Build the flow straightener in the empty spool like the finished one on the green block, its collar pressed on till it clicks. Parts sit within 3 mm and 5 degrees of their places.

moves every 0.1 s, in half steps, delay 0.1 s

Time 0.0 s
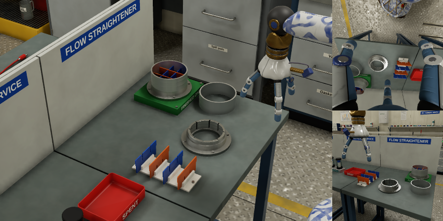C535 R574722578500600501417500444142t500418647i571541647m429541647e636660525

hold
B503499504
B509498513
B518496526
B527495538
B534494549
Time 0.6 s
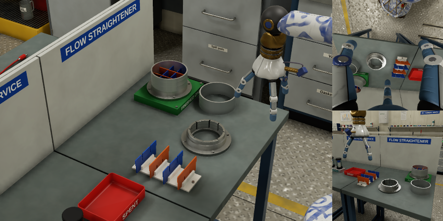C535 R568722578500600501420500440142t500418647i571541647m429541647e634660527

B540493557
B543493561
B545492564
B544493562
B541493558
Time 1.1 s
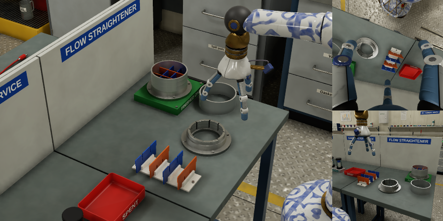C535 R544722578500600501434500425142t500418647i571541647m429541647e619660542

B535494551
B528494542
B520496529
B511498516
hold
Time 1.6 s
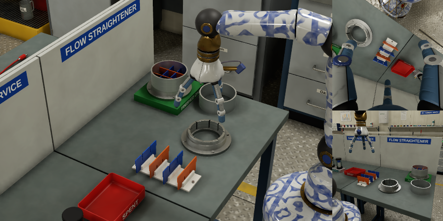C535 R527722575500600500447500415142t500418647i571541647m429541647e605660551

hold
hold
hold
hold
hold
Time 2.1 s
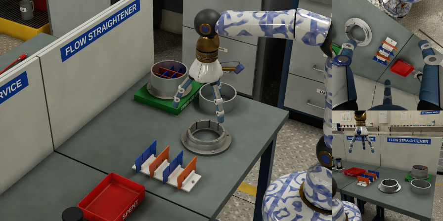C535 R527722574499600500447500415142t500418647i571541647m429541647e605660551

R494510500500502500500t500503500i498499500m502499500
R486524503500508500500t500508500i493496500m507496500
R476542503500526500500t500512500i490494500m510494500
R470554503500544500500t500510500i491495500m509495500
R468556503500554500500t500508500i491495500m509495500
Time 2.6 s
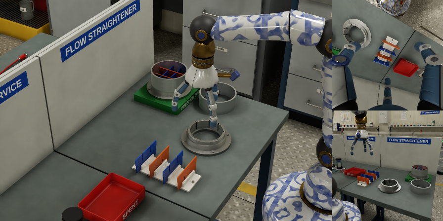C535 R523729575500600500436500423127t500428647i562536647m438536647e602661554

R470552503500558500500t500506500i491495500m509495500
R472550503500562500500t500505500i491495500m509495500
R472550503500562502500t500506500i491495500m509495500
R472550503500562502500t500507500i491495500m509495500
R472548503500562500500t500507500i491494500m509494500
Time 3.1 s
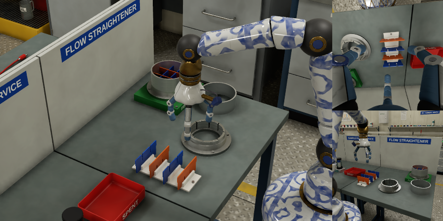C535 R515743576500600500406500467100t500439647i549528647m451528647e594663560

R472548505500562500500t500508500i490494500m510494500
R472550505500562502500t500508500i490494500m510494500
R474552503500562502500t500508500i490494500m510494500
R474552503500562500500t500508500i489494500m511494500
R476556503500560500500t500510500i489494500m511494500
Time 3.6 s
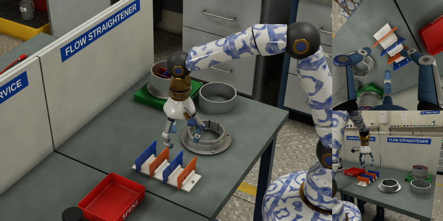C535 R508756577500600500403500522069t500451647i535520647m465520647e585667563

R478562503500554502500t500512499i489494499m511494499
R484562501500538502500t500512499i488493499m512493499
R490552500500518500500t500512500i489493500m511494500
R496534500500506500500t500512500i491495500m509495500
R500516500t500511500i495497500m505497500
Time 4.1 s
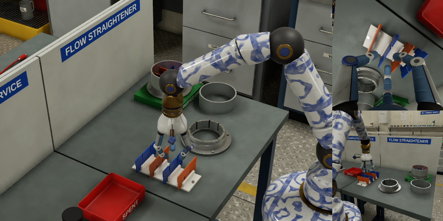C535 R504771578500600500416500554032t500469647i518510647m482511647e576672566

R502504500t500512500i497498500m503498500
R500502500t500504499i493496497m507496497
Rt500517492i476487485m524486485
Rt500504500i501501500m499500500
Rt500507497i493496496m507496496
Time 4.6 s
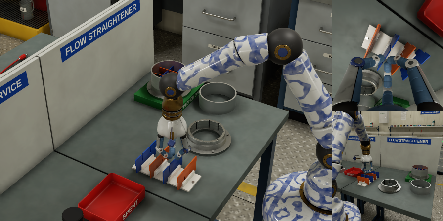C535 R503772578500600500416500554000t500487643i506502642m494501642e575673566

Rt500508496i488495493m512495493
Rt500497502i506504503m494505503
hold
hold
R502506500i504503502
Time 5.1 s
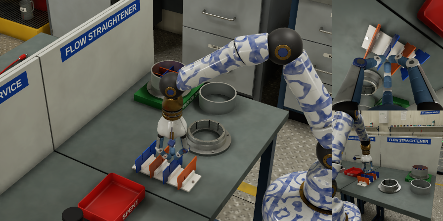C535 R503772578500600500416500554011t500485646i511506645m489506645e575673566

R502514500500500502500t500499501m498501501
R502526500502498502500
R502530500
R500526500
R500518500
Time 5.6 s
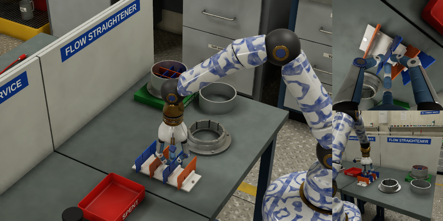C535 R504778578499600501415499553016t500484647i513508647m486508647e574674566

hold
hold
hold
Rt500505500i496498500m504497500
hold
Rt500506500i496497500m504497500
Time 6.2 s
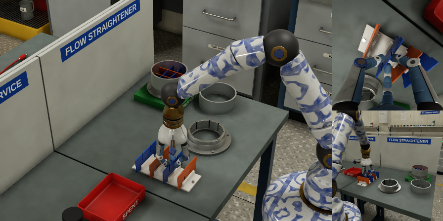C535 R504779578499600501415499553012t500486647i512507647m488507647e573675567

Rt500505500i495497500m505497500
Rt500501500m505497500
Ri495497499m500500499
Rt500507497i494496496m506496496
Rt500518490i483489487m518489487
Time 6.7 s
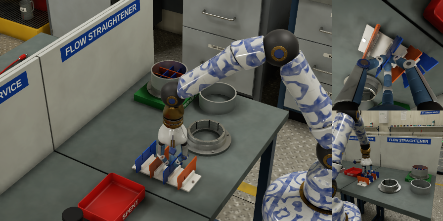C535 R504779578499600501415499553004t500488648i507505647m492505647e573674567

Rt500526484i474484478m527483478
Rt500527481i472482474m529482474
R500492500t500526482i472482474m529482474
R500478500
R500456500
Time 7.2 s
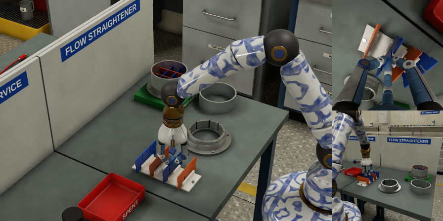C535 R504778578499600501415499553000t500492646i505504645m495504645e573674567

R500430502
R507424512
R515434531
R529456557
R542478580
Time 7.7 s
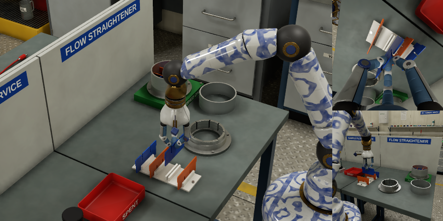C535 R506762582498600501415498553000t500492646i505504645m495504645e580670565

R550492594
R553500600
R553500598
R553500598
R553502596e520504533
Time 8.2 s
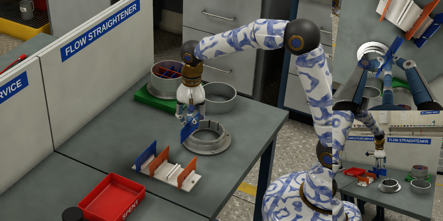C535 R519761606499600500415499553000t500492646i505504645m495504645e587669570

R548506588
R537518568
R522532539
R509534518
R502522506
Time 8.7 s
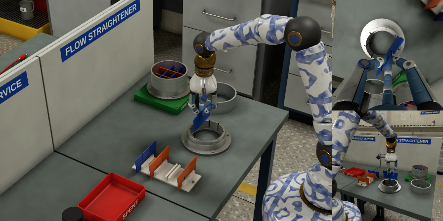C535 R529765623499600500415499553000t500492646i505504645m495504645e589670578

R500510500
R500504498
hold
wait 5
R500502500
R498506500498500498500
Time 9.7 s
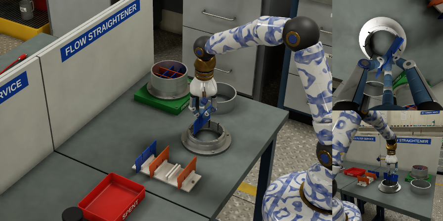C535 R529768624499600501415499553000t500492646i505504645m495504645e589671579

R498508502498500496500
R500510502
R502510500
R502510498
R500512500
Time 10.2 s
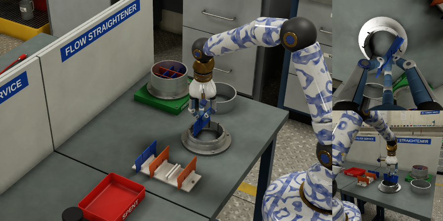C535 R529770624501600500415501553000t500492646i505504645m495504645e587672580

R500512500
R500510500
R500510500
R500512500
R500512500
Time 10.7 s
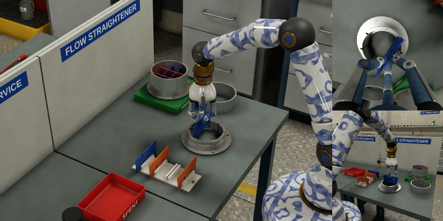C535 R529773624501600500415501553000t500492646i505504645m495504645e586673581

R500512500
R500510500
R500510500
R500510500
R500512500
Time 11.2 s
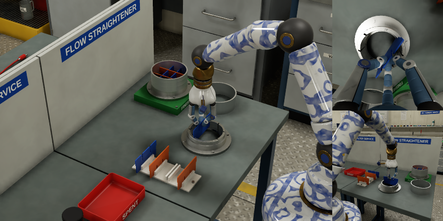C535 R529776624501600500415501553000t500492646i505504645m495504645e585674582

R500512500
R500508500
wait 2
Rt500514493i484490489m516490489
Rt500499500i499500500m501500500
R498500502i501500500m499500500
R498500502t500499499i501501499m499501499
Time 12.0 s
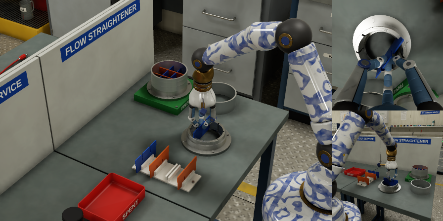C535 R529778624501600500415501553000t500490647i506505646m494505646e585675582

Rt500499499i501501499m499501499
Rt500499499i502501499m498501499
Rt500496499i504502500m496502500
Rt500496500i505501501m496501501
R500496500i505501501m495501501
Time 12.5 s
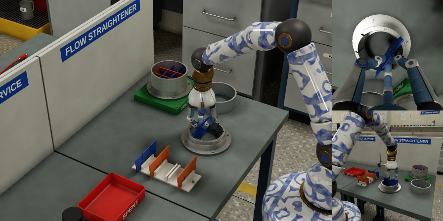C535 R529778624501600500415501553007t500487646i509507645m491507645e585675583

R500484500i503501501m497501501
R498470498
R486456491
R471454477i501500500m499500500
R444468459
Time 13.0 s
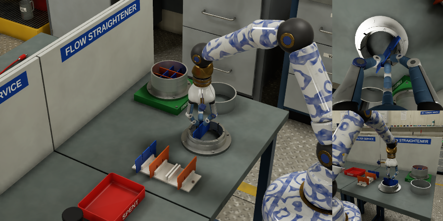C535 R528773623501600500415501553015t500484646i513508647m487508646e586673581

R423486444
R411498436500502502500
R407500432
R409500432
R407500432
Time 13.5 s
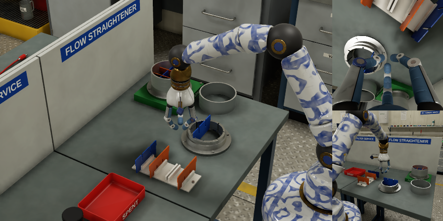C535 R508768610500600500416500554016t500484646i514508646m486508646e576676577

R409500434500500502500
R415502438
R434508449
R452514464
R475514483
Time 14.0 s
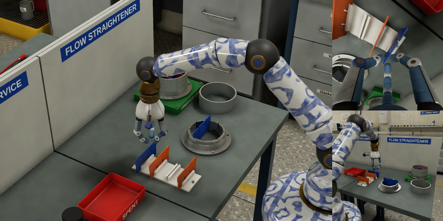C535 R486769593500600500416500554016t500484646i514508646m486508646e562686573

R492510494
R500504500500500502500
R500502500
hold
hold
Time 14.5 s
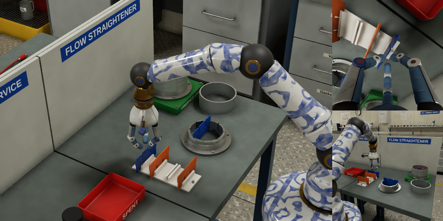C535 R482771591499600500416499554016t500484646i514508646m486508646e559688572

hold
R502508500
R500516500502500502500
R500528500
R500532500
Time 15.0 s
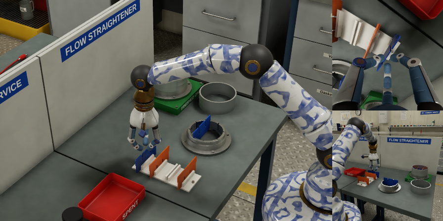C535 R482774591498600501416498554016t500484646i514508646m486508646e559688572

R500528500
R500518500
R500510500
hold
hold
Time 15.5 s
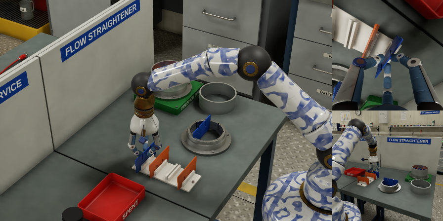C535 R482779591498600501416498554016t500484646i514508646m486508646e558690573

hold
Rt500504500i496498500m504498500
hold
Rt500505500i496498500m504498500
Rt500505500i496498500m504498500
Rt500505500i496497500m504498500
Rt500499500i500499500m504497500
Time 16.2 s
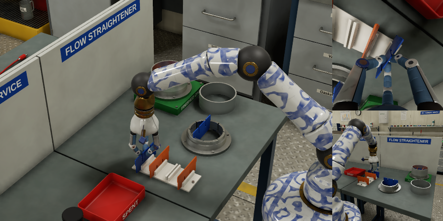C535 R482779591498600501416498554007t500489647i510506647m490506647e558690573

Rm505496499
Rt500507497i493495496m506496496
Rt500518491i481489487m517490487
Rt500526485i471484477m526484477
R500492500t500527482i470482473m528482473
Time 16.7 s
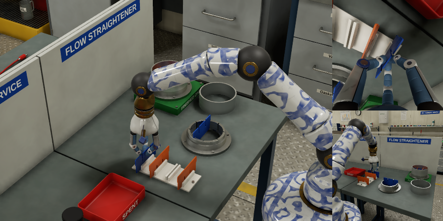C535 R482779591498600501416498554001t500490647i507504646m495504646e558690573

R500478500m528482474
R500456500
R500434502t500525483
R510424506500498500500e524478503
R527432513
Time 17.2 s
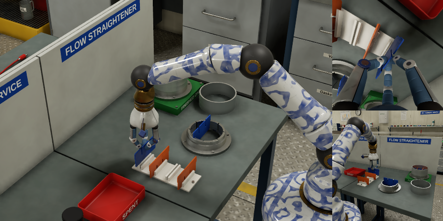C535 R482771591498600501416498554000t500491646i505504645m495504645e559687572

R549452528
R572476541
R590492548
R596498552
R596498552
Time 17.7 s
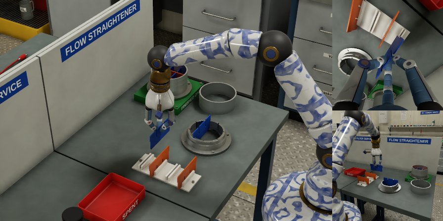C535 R497761599498600501415498553000t500491646i505504645m495504645e572677573

R594498550
R594498550
R595498552
R590502550
R584506546
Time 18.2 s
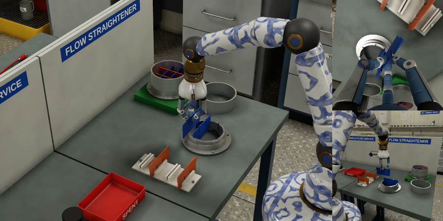C535 R522761612498600501415497553000t500491646i505504645m495504645e588669572

R564518535
R539532520
R516534509
R504522502
R502510500
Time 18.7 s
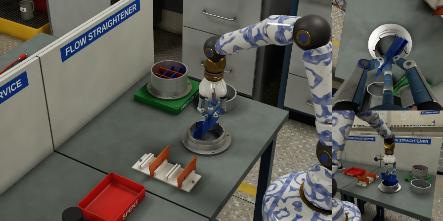C535 R536766619498600501415498553000t500491646i505504645m495504645e594667573

hold
R500500500
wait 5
R500502500
R500506500498502500500
R500508500498502498500
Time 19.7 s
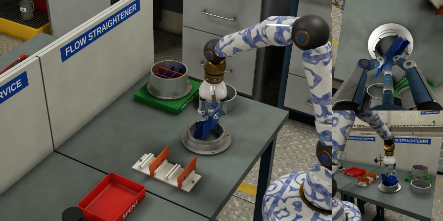C535 R536768619499600501415498553000t500491646i505504645m495504645e593668574

R500510500
R500512500
R500512500
R500510500
R500510498
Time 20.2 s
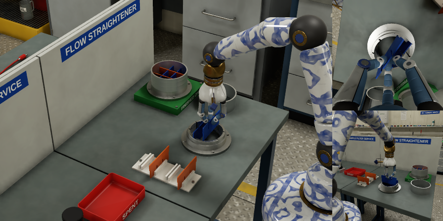C535 R536771619499600500416499554000t500491646i505504645m495504645e592669575

R500510498
R500512500
R500512500
R500512500
R500510500
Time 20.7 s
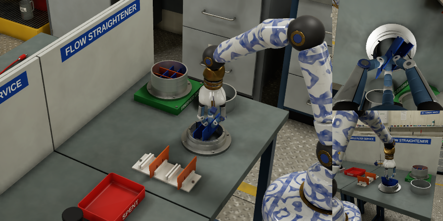C535 R536774619499600500416499554000t500491646i505504645m495504645e591669576

R500510500
R500512500
R500512500
R500510500
R502510500
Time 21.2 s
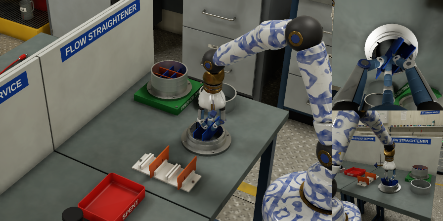C535 R536777619499600500416499554000t500491646i505504645m495504645e590670577

R502510500
R500506500
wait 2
Rt500518489i479487483m521487483
R498500502t500506497i493496496m507496496
Rt500499500i501500500m499500500
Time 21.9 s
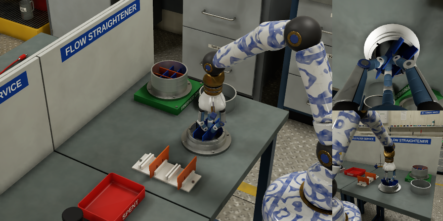C535 R536779619499600500416499554000t500491646i505504645m495504645e589671578

R498500502t500499500i501500500m499500500
Rt500499500i501501500m499501500
Rt500499499i501501499m498501499
Rt500497499i503501499m497501499
Rt500497499
R500496500i502501500m498501500
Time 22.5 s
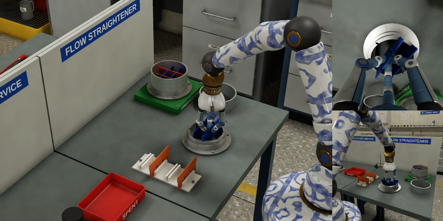C535 R536779619499600500416499554006t500487646i508506645m492506645e589671578

R500484500i503501501m496502501
R500470498i503501501
R496454490498500502500t500499501i503501501m497501501
R491448476496500502500
R480462447488500507500
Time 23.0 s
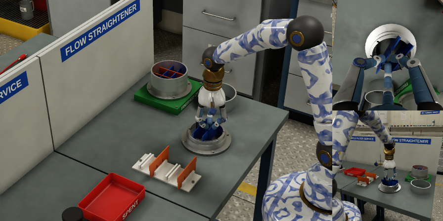C535 R536773619499600500416499554013t500485646i512507646m488508646e591669576

R468482419482500511500m499500500
R463494404479500513500
R461498398477498515500
R461500398477498515500
R464502406477500513500
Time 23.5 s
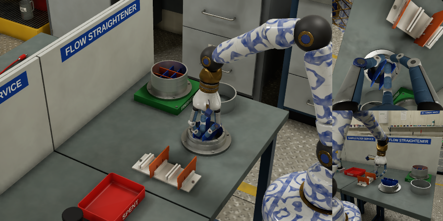C535 R527768598489598486415498553015t500484647i513508646m487508646e594666570

R470508423484500509500
R479514445490500504500
R489514468
R495510488
R500506498
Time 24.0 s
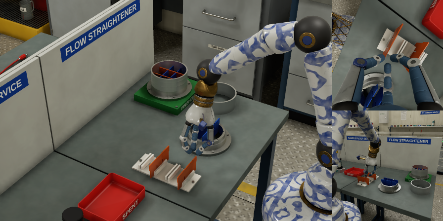C535 R520770581483595475416499553015t500484647i513508646m487508646e593666568

hold
hold
R500500502
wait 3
R500508500
R500518502
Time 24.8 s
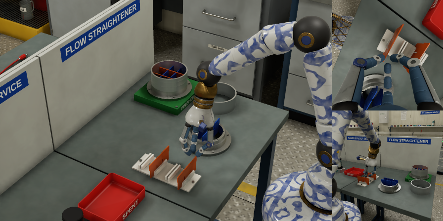C535 R520771580483595474416499553015t500484647i513508646m487508646e592666569

R500528502500500502500
R500532500
R502528500
R500520500
R500510500
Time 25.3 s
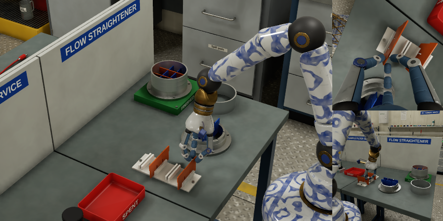C535 R520778581482595474415498553015t500484647i513508646m487508646e590668572

hold
hold
hold
Rt500506500i496498501m503498501
hold
Rt500506500i496497500m504497500
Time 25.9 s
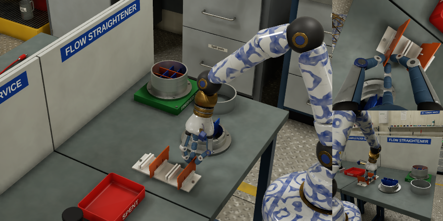C535 R520779581482595474416498553011t500487647i512507647m487507647e589668572

Rt500506499i494496499m505497499
Rt500501499i494496499m505497499
Rt500500499m501499499
Rt500508496i493495495m506495496
Rt500519490i483489487m517489488
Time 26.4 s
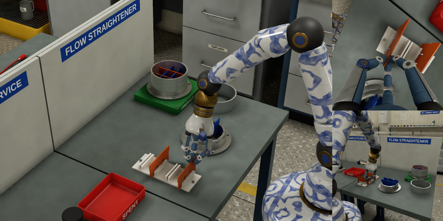C535 R520779581482595474416498553003t500489647i506505647m492505647e589668572

Rt500527483i474483476m527483477
Rt500527482i473481474m528482475
R500492500m528483475
R500478500i474481475
R500456502i472482474
